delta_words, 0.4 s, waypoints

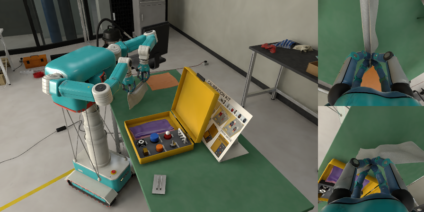R -195 795 1354, 6 99 12, 96 -9 27, 2, tips 0 -9 122, 9 0 122, 0 7 121, -9 0 122. L -117 793 1501, -7 99 -11, -95 -10 -28, 5, tips 0 8 120, 9 0 120, 0 -11 121, -7 0 120. Base. Camera 952, 0 56 83, 100 1 0

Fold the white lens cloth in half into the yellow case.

R right 0 close 2t500516489i477500485m500480486r522500485 L right 0 close 5t500490493i482500489m500518489r516500489 B500500500
